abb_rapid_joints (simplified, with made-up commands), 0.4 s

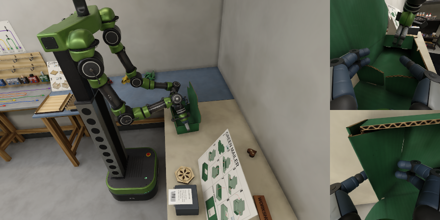R joints -19 7 93 -36 -90 -80, 553 -122 41, 24 14 -96, -20 98 9, 46, tips 0 -33 129, 12 33 131, -12 28 130. L joints 11 9 64 75 -110 -23, 522 72 82, 46 -88 -7, -88 -45 -10, 64, tips 0 41 140, 12 -40 141, -12 -40 141. Torso joints 717. Base. Camera 499 -1074 992, -7 77 -63, 100 2 -10
T_ROB_R: MoveAbsJ [-18.5,7.1,92.7,-36.2,-90.4,-80.1], v10, fine, tool0;
T_ROB_R: g_MoveTo 46.3;
T_ROB_R: Set_thumb [0.0,-33.1,129.4];
T_ROB_R: Set_index [11.5,32.9,131.3];
T_ROB_R: Set_middle [-11.5,27.6,130.5];
T_ROB_L: MoveAbsJ [11.3,8.6,64.2,75.4,-110.2,-23.3], v10, fine, tool0;
T_ROB_L: g_MoveTo 64.0;
T_ROB_L: Set_thumb [0.0,41.0,140.5];
T_ROB_L: Set_index [11.5,-40.0,141.4];
T_ROB_L: Set_middle [-11.5,-40.1,141.5];
Set_torso [716.6];
Set_base [0.0,0.0,0.0];

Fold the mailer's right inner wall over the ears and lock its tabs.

T_ROB_R: MoveAbsJ [-18.0,7.2,90.9,-36.7,-88.9,-79.8], v30, fine, tool0;
T_ROB_R: g_MoveTo 38.6;
T_ROB_R: Set_thumb [0.0,-29.1,128.4];
T_ROB_R: Set_index [11.5,29.6,130.5];
T_ROB_R: Set_middle [-11.5,23.4,130.1];
T_ROB_L: MoveAbsJ [11.2,8.8,62.2,75.0,-109.2,-26.5], v20, fine, tool0;
T_ROB_L: g_MoveTo 64.6;
T_ROB_L: Set_thumb [0.0,41.2,140.7];
T_ROB_L: Set_index [11.5,-40.0,140.9];
T_ROB_L: Set_middle [-11.5,-40.7,141.7];
Set_torso [715.7];
Set_base [0.0,-0.1,0.0];
